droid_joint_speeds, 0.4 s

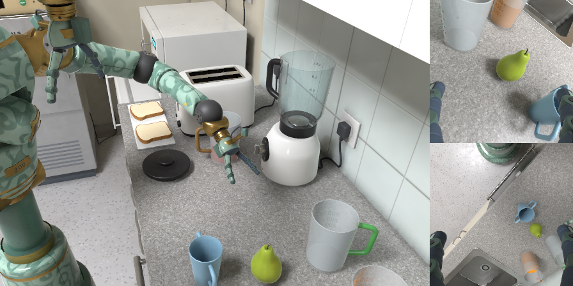R joints 133 19 -93 94 130 -98 -13, 304 6 479, 0 0 -100, 0 100 0, 83, tips 0 -50 96, 0 49 97. L joints 27 64 -39 97 -107 27 -76, 470 273 176, 74 -36 -56, -22 -93 31, 83, tips 0 50 96, 0 -49 97. Torso joints 570. Camera 722 -347 720, -39 73 -56, 88 47 0

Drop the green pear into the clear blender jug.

[0.00, 0.00, 0.00, 0.00, 0.00, 0.00, 0.00, 0.00, 0.000, 0.000, 0.000, 0.000, 0.000, 0.000, 0.34, -0.64, -0.36, -0.64, -0.07, 0.03, -0.91, 0.00, 0.000, 0.000, 0.000, 0.000, 0.000, 0.000, 0.000]
